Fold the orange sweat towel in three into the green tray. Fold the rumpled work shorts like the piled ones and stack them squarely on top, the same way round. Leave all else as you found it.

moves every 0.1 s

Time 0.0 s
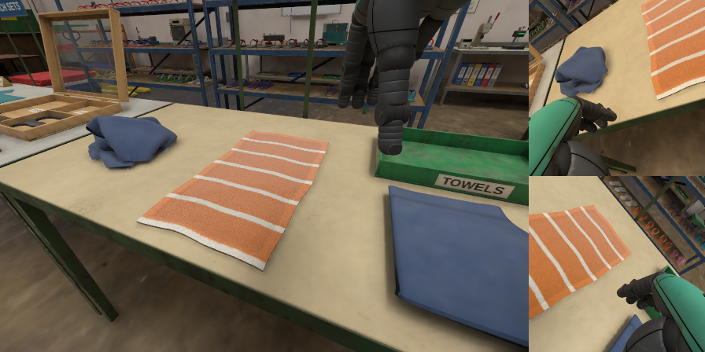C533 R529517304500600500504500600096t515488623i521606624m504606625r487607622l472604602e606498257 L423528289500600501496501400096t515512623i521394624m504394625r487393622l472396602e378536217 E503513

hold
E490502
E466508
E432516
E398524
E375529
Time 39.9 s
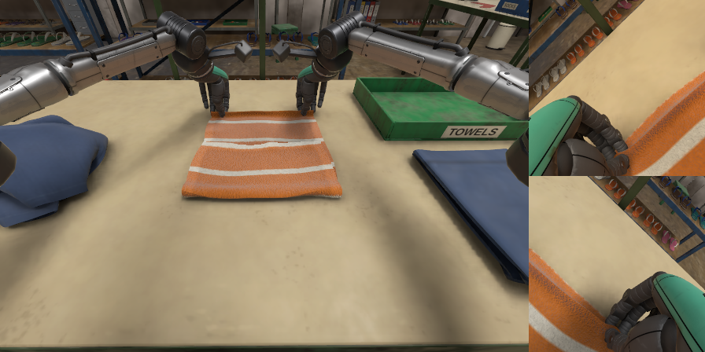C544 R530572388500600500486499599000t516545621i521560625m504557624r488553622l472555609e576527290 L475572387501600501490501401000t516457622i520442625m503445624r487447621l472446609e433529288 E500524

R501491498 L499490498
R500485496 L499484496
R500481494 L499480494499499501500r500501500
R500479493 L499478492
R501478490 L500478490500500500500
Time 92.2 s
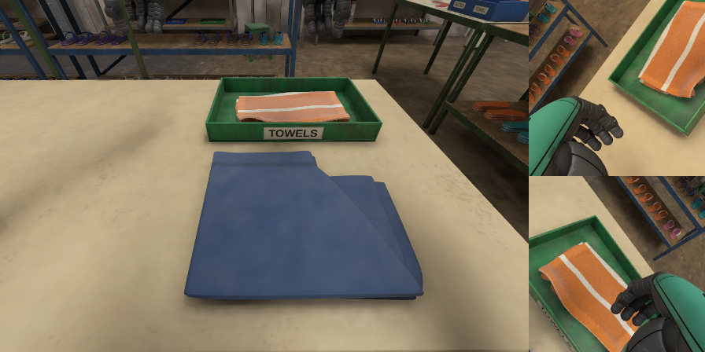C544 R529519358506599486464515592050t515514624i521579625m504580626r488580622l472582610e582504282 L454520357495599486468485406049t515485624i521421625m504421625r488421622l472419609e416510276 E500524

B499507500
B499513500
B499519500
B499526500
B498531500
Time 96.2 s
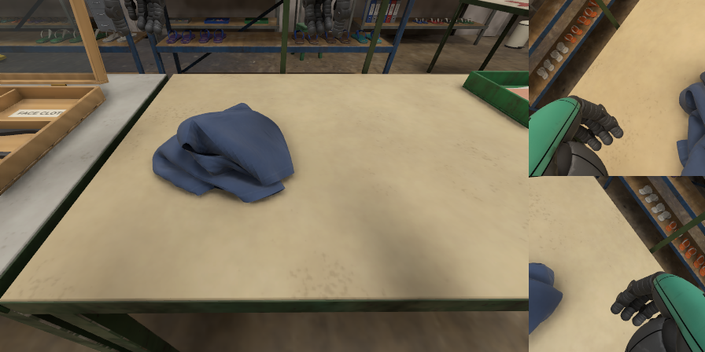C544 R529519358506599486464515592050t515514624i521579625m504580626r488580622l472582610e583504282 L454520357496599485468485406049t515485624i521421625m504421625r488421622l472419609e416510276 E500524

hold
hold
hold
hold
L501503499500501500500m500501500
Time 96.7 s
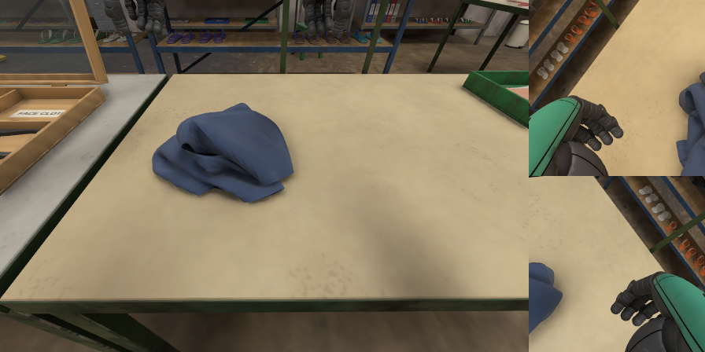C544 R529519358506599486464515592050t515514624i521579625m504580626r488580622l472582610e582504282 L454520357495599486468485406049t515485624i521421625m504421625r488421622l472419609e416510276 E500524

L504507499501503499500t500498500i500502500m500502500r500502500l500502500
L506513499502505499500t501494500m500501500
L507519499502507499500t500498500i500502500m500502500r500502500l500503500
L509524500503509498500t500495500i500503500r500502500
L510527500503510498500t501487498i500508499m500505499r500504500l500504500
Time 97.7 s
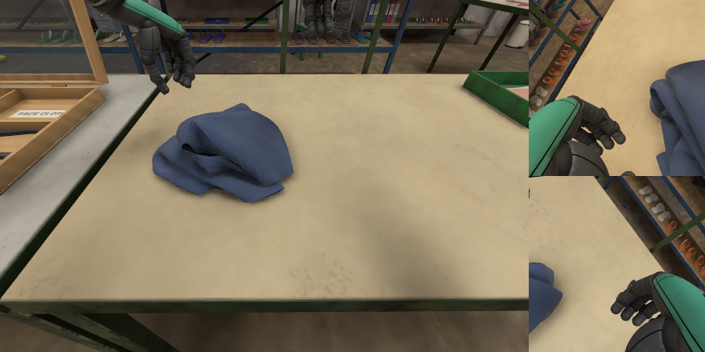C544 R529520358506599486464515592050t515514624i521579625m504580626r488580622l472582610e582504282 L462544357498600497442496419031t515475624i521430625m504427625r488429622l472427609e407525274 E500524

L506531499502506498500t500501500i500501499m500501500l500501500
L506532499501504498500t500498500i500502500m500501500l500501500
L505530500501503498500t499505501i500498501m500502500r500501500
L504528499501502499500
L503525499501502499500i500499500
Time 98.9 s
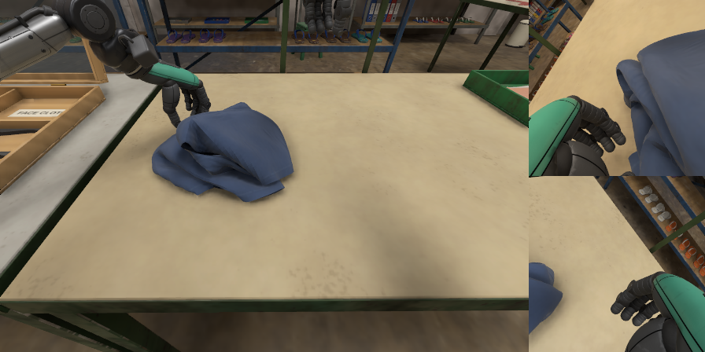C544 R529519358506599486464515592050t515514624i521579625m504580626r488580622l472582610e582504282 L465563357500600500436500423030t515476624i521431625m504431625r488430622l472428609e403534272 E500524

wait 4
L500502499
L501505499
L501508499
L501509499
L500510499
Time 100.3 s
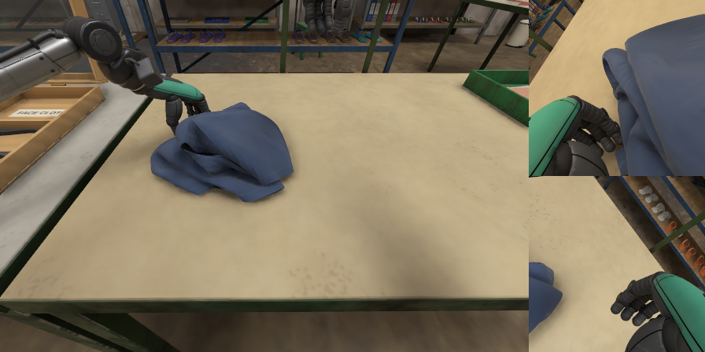C544 R529519358506599486464515592050t515514624i521579625m504580626r488580622l472582610e582504282 L465570355500600499435499424030t515476624i521431625m504431625r488430622l472428609e402537270 E500524

L496500491
L497501493
hold
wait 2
L500499499
hold
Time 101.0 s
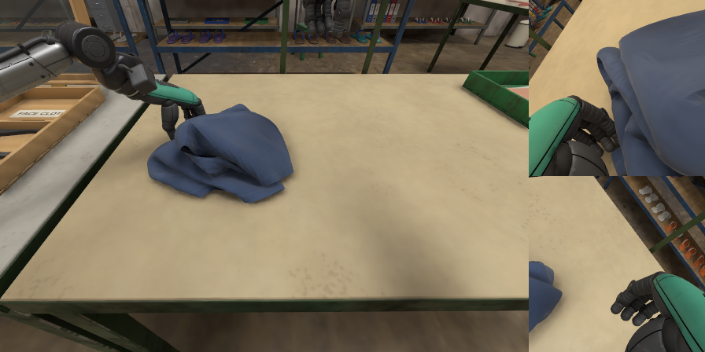C544 R529519358506599486464515592050t515514624i521579625m504580626r488580622l472582610e582504282 L464570353500600499435499424030t515476624i521431625m504431625r488430622l472428609e400537268 E500524

L500501499
L500503500
L500504500
L500503500
L500503499
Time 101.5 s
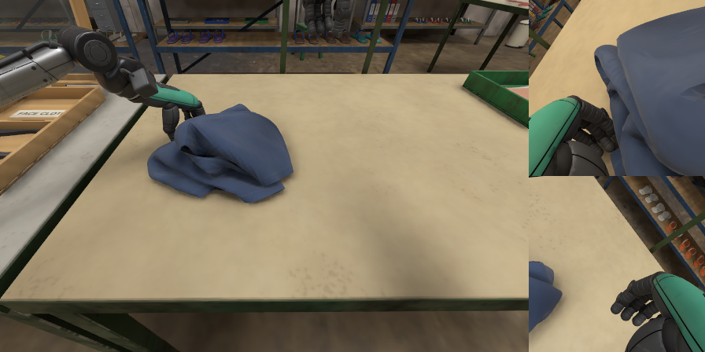C544 R529519358506599486464515592050t515514624i521579625m504580626r488580622l472582610e582504282 L464572353500600499435499424030t515476624i521431625m504431625r488430622l472428609e400537268 E500524

L500503499
L500504500
Lt501501500
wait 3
L500504499
Lt501497500i500501500r500504500l500504500
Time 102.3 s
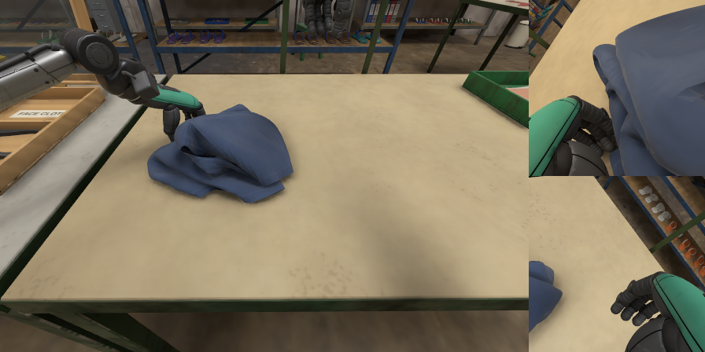C544 R529519358506599486464515592050t515514624i521579625m504580626r488580622l472582610e582504282 L464572353500600500435499424030t514476624i521431625m504431625r488430622l472428609e400538269 E500524

Lt502486497i500507498m500503499r500505500l500506500
Lt503477493i500512497m500506498r500505500
L500504500t503475492i499513497m500507498l500504500
Lt502480492i499511497m500507498r500503500l500503500
L499503500t501488496r500503500l500503500
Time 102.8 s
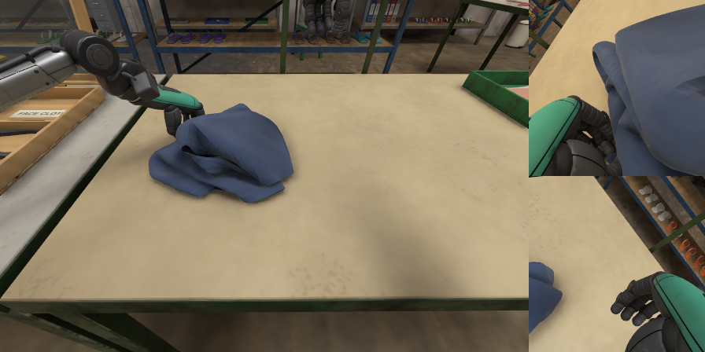C544 R529519358506599486464515592050t515514624i521579625m504580626r488580622l472582610e582504282 L464573353500600500435500424002t517456619i520440623m504438623r488437622l472435609e399538268 E500524

Lt501493498i500507498m500504500r500504500l500503500
L499504500t500499501i500505500m500502501l500503500
L499505500r500503500l500503500
Lt500501501i500504500r500503500l500503500
Lt500496499i500506499m500503500r500503500l500503500
Lt500496499i500505499
Lt501489496i500508497m500504499
Lt501485494i500511496m500506498r500501500l500501500
Lt502479490i500514494m501507497r500501500
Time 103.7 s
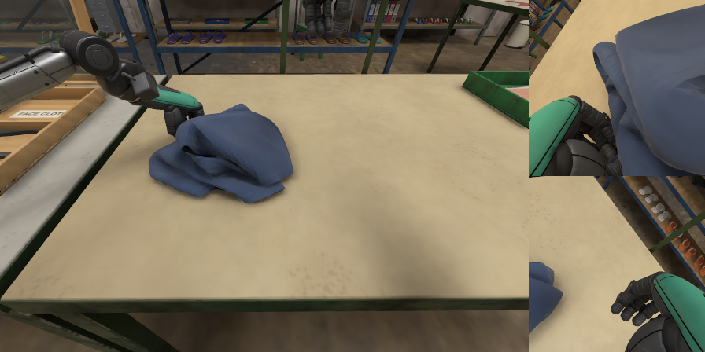C544 R529519358506599486464515592050t515514624i521579625m504580626r488580622l472582610e582504282 L464573353500600500435500424002t517458621i521441625m504441624r488444622l472442609e399538268 E500524

L500504499t502478490i499515494m501507497
Lr500501500l501501500
Li499516494
L499505500t502479490i499517494m500507497r500502500l500502500
Lm500508497
hold
Lt502478489i500518493r500501500l500501500
Lm501508497
Lr500501500
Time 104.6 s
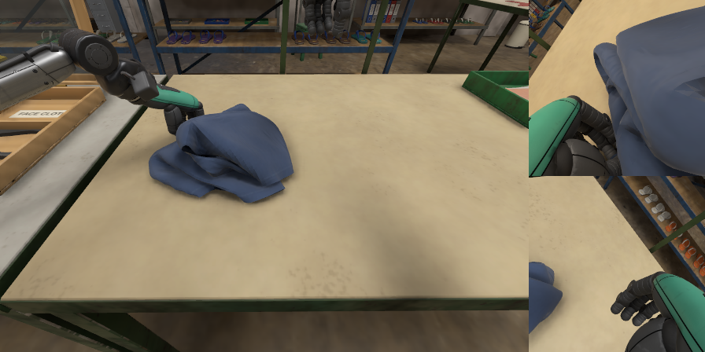C544 R529519358506599486464515592050t515514624i521579625m504580626r488580622l472582610e582504282 L464572353500600500435500424000t517456621i522441625m504442625r488447622l472445609e399538268 E500524

Ll500501500
Li498518493m500508496
hold
Lt502477489r500501500
Li499519493
Lm500509496
Ll500501500
Lm501509496
Lt503476488i500520492r500501500
hold
R501500500 L499504502500499500500
R503500500501500500500t500499500i500501500m500501500r500501500l500501500 L499502505
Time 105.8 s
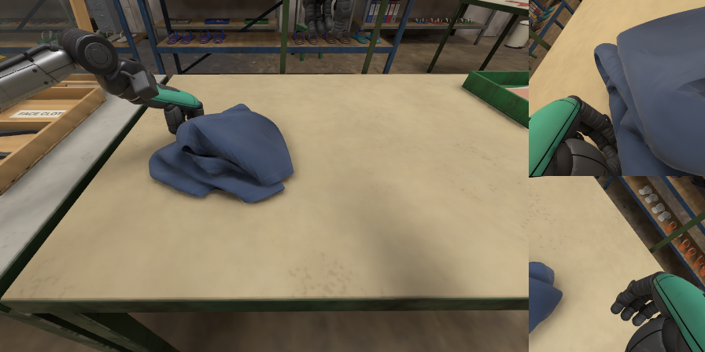C544 R529519358506599486464515592050t515514624i521579625m504580626r488580622l472582610e582504282 L464572353501600500435501424000t517456622i521441626m504443625r488449622l472447609e399538268 E500524

R505499499502499501500 L499498508501499500500m500509496
R506499498503499502500t500498500i500502500m500502500r500502500l500502500 L499494511501499499500
R508499497503499502500t500498500 L500488513502499499500l501501500
R510498495504498502500t500498500i500502500l500502500 L501482514502498498500t502476488m501509496
R512498494505498502500r500501500 L502477515503498498500r500501500
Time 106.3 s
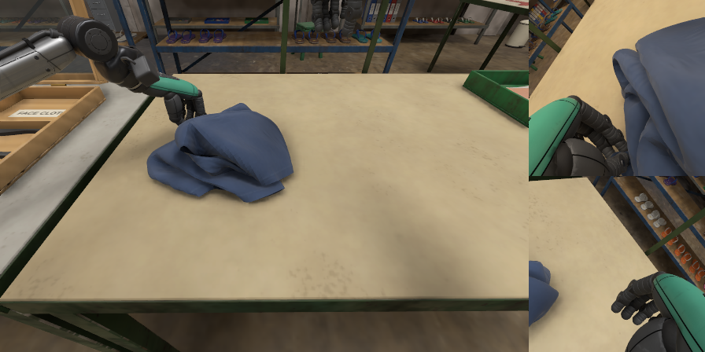C544 R533519357504600491462509592054t515512624i521581625m504582626r488582622l472584610e589505280 L464568358502600502437503422000t517455622i521442626m504445625r488449622l473447609e402537270 E500524

R514498493506498502500t500498500i500502500m500501500r500502500l501501500 L503473516504497497500
R515498492506499503500 L504469516505497497500i498520492
R516498491506498503500t500498500m500502500l500501500 L506466516506497496500
R517497491507498503500i500501500 L508463515506497496500l500501500e509486507
R517497491507498503500t500498500i500501500m500502500r500501500l500502500 L509463513506496496500m501509496
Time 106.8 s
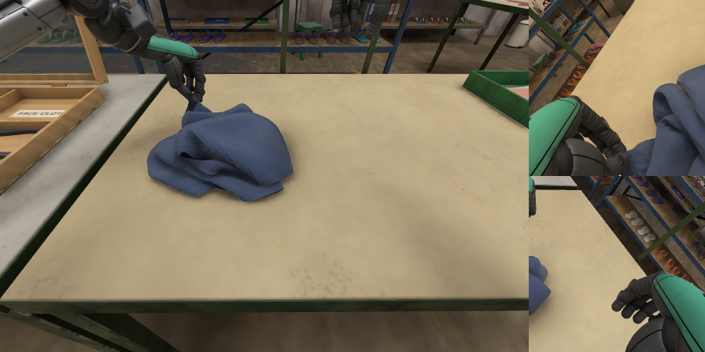C544 R540518353499600503459497591058t515510624i521583625m504584626r488584622l472586610e602509275 L466552367508599511441513420000t515455622i516442626m504444625r488450622l473448609e406532274 E500524

R516497491507498504500t500499500 L509462510506496496500i503520492
R515497491506498503500t500499500i500501500r500502500 L509463507507496496500
R515496491506498503500i500501500 L510462506507496495500t503476487
R514496492505498503500t500499500i500502500m500501500l500501500e518506484 L510463505508496495500r500501500
R514496492505497503500e517505484 L511462504508497495500
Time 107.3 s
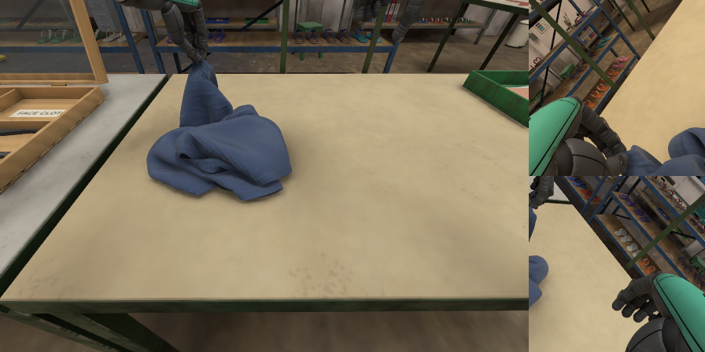C544 R548516350493599514456485589061t515509625i521585625m504585626r488586622l472588610e612513268 L471533372514596523449527419000t516455622i517442626m504445625r488450622l473449609e410526276 E500524

R514496492505497503500t500498500m500502500r500501500 L511462503508497495500
R514496491506498503500 L511461503508496495500
R513496492506498503500i500501500r500501500l500501500 L511462502509496495500
R512496492505497503500 L511462501509496495500
R510496493505497503500i500501500r500501500 L510461500509496495500e503487499
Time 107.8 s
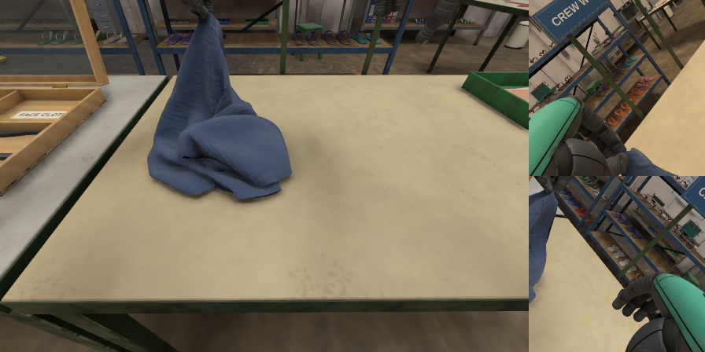C544 R554514347487596523453474584064t515507625i521586625m504587626r488587622l472589609e620517260 L477514374520590538456543421000t516455622i517442626m504445625r488451622l473449609e412522277 E500524

R509496493505498502500 L509461499508497495500
R508496494505498502500t500499500i500501500m500501500r500501500 L508461498508497496500
R508496494504497503500 L508462497508497496500
R507497494504497503500t500498500i500501500m500501500r500501500l500502499 L507461497508497496500
R507497494504498503500 L507460496508498496500
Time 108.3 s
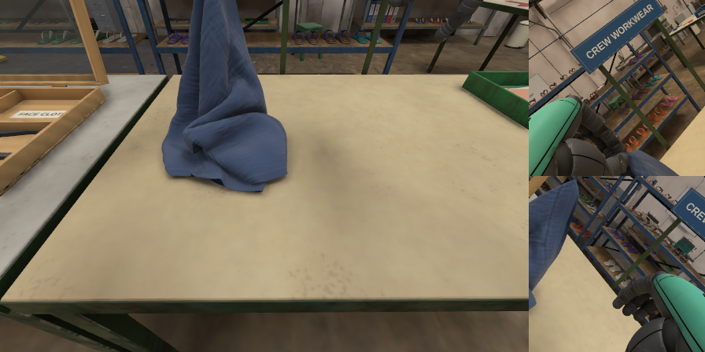C544 R558512344482594530451465580066t515506625i521587625m504587626r488588622l473588609e624520254 L481495374524583551464556425000t516455622i517443626m504445625r488451622l473449609e415515277 E500524

R507496494504498503500i500501500m500501500r500501500 L507460495509498496500e505484499
R506496494504497503500e507504490 L507460494509498496500
R505497495504497502500i500501500m500501500r500501500l499504499 L506461494508497496500
R505495495505497503500 L506459494508497496500
R505498494504498503500t500499500i500501500m500501500r500501500 L506462493508497496500t503475487
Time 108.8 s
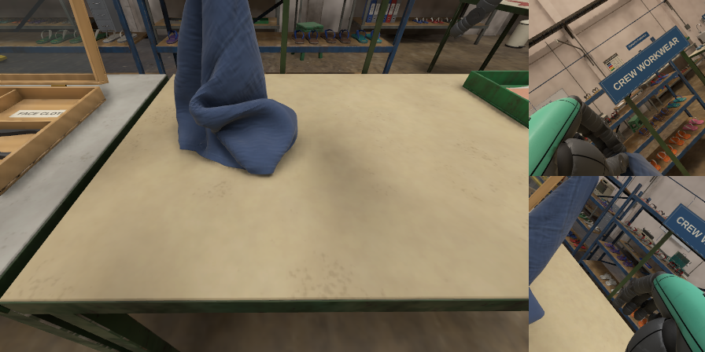C544 R561510342476590536449457575068t515505625i521589625m504588626r487589622l473590609e628522249 L485474372527573563471568433000t516455622i517443626m504445625r488451622l473449609e418507277 E500524

R505497496504498503500 L505461494508498496500
R504497497504498502500 L505460494508498497500i503520492
R504497496504498502500 L504461494508497497500
R503497495503498503500 L505461493509497497500
R504496496503499503500 L504461492508497497500m500509496
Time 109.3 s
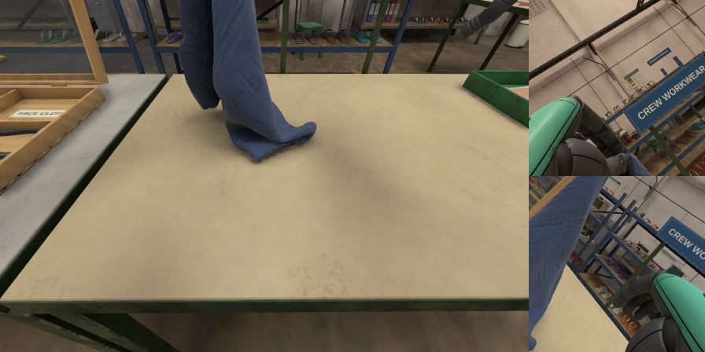C544 R563509340471586541449450570069t515505625i521589625m504589626r487589622l472591609e630524245 L487455369527562573478578442000t516456622i517443626m504446625r488451622l473449609e424501276 E500524

R503496497503499503500 L505461491508497497500
R504497497503499502500 L504461491508497497500l500501500
R503497497503498502500 L504462491508498497500t503474487e511483494
R502497497503498502500 L503463491508498498500i503520492r500501500
R502497497503499502500 L503466490507498498500
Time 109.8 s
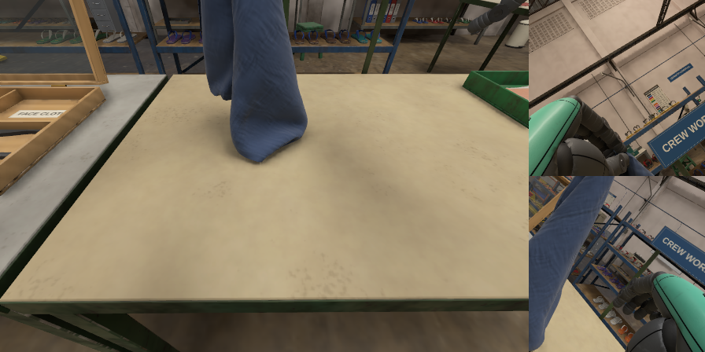C544 R564507339466583545450444566069t515505625i521589625m504589626r487589622l472591609e631526241 L489435366526551582484586452000t517455623i519442626m503448625r488451622l473449609e430493274 E500524

R501497497502499502500 L503470491506498498500i500522491
R501497498502499502500 L502473492505498498500i495520491
R501497499 L501478494505498498500
R501498499502500501500 L501482495504498498500t501474486l500501500
L501486495503499499500
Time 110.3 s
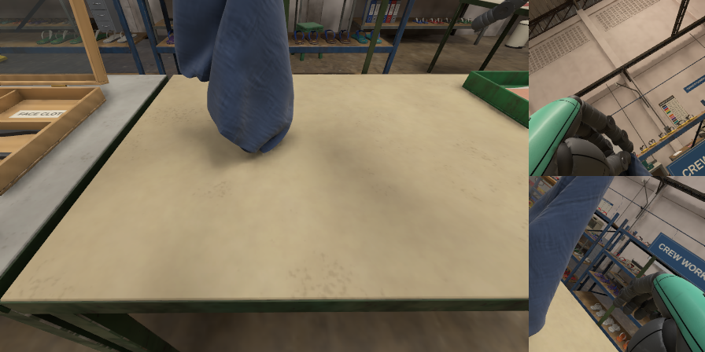C544 R565506338463580547451440563069t515505625i521589625m504589626r487589622l472591609e632526240 L490423363525543587488590459000t519455623i526444626m503449624r488452622l473450609e435489272 E500524

R501499499501499501500 L500489496502499499500
R500499499
L500497499
hold
hold
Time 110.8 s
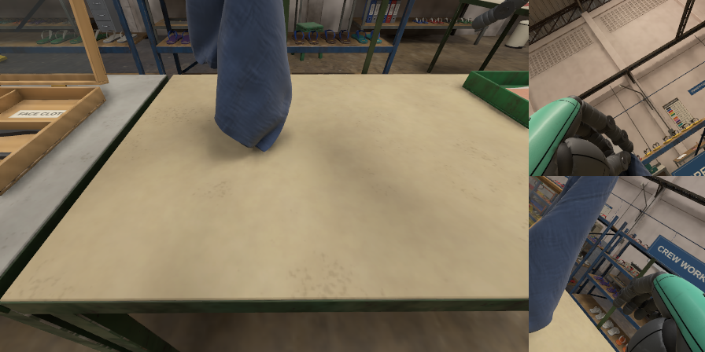C544 R565506338462580547451439562069t515505625i521589625m504589626r487589622l472591609e632527239 L490420362525541588489591460000t519455623i526444626m503449624r488452622l473450609e437487272 E500524

hold
hold
hold
E501496
E501477
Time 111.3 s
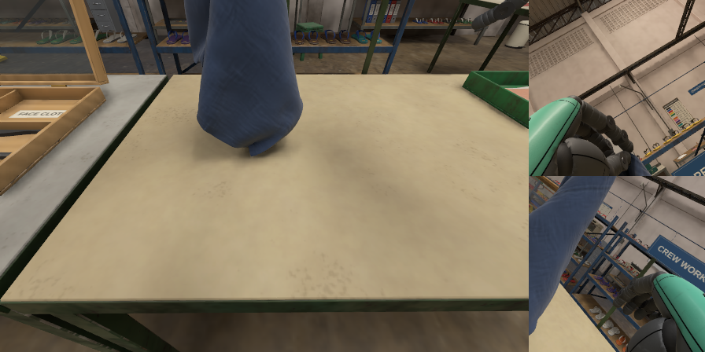C544 R565506338462580547451439562069t515505625i521589625m504589626r487589622l472591609e632527239 L490420362525541588489591460000t519455623i526444626m503449624r488452622l473450609e437487272 E500524

E500445
E500411
E500387
E500380
E500394
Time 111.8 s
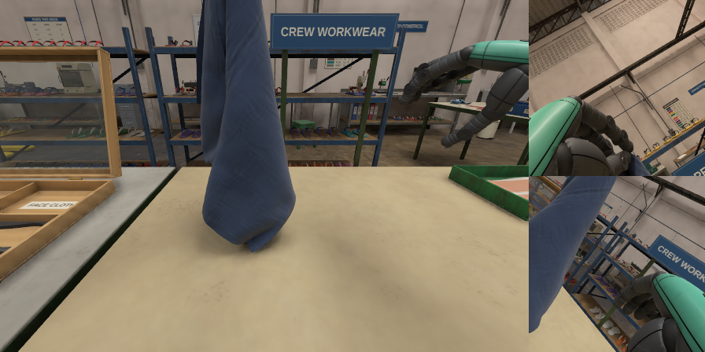C520 R565515335462580547451439562069t515505625i521589625m504589626r487589622l472591609e632535237 L490429359525541588489591460000t519455623i526444626m503449624r488452622l473450609e437496269 E500501

E500426
hold
hold
hold
hold
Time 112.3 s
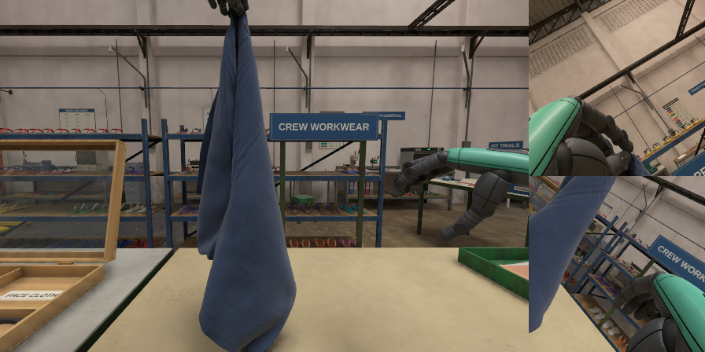C506 R565520336462580547451439562069t515505625i521589625m504589626r487589622l472591609e632541237 L491435360525541588489591460000t519455623i526444626m503449624r488452622l473450609e437502270 E500486

hold
hold
hold
hold
hold
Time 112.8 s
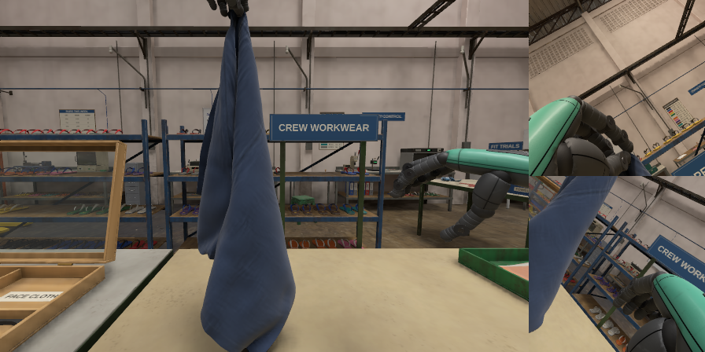C506 R565520336462580547451439562069t515505625i521589625m504589626r487589622l472591609e632541237 L491435360525541588489591460000t519455623i526444626m503449624r488452622l473450609e437502270 E500486

hold
L499498498500501500500
R501500501 L499497497501502500500
R501500502500499500500 L498495496501504500500
R501500503500498499500 L498494495501505500500
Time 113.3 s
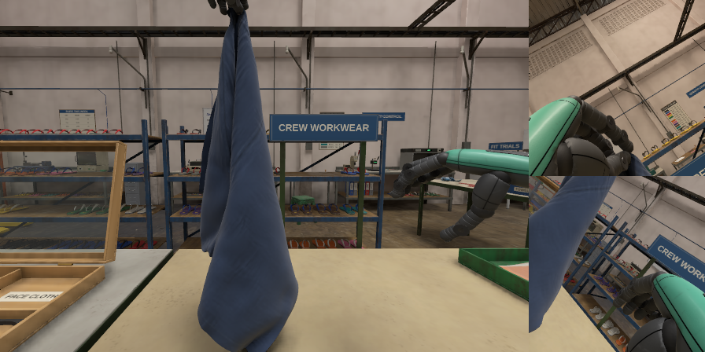C506 R565521336462580547450439562069t515505625i521589625m504589626r487589622l472591609e632541237 L490434359527541587488591461000t519455623i526444626m503449624r488452622l473450609e436502270 E500486

R502499503500497499500i500499500 L498492495501506499500
R502500504500497499500i500499500r500499500 L498491493501507499500
R502500504499497500500t501504500i500497500m500499500 L497490492501508499500
R502501505499496500500t500501500i500499500l500499500 L496489491501510499500
R503500506499496500500t500503500i500498500 L496489490502511499500
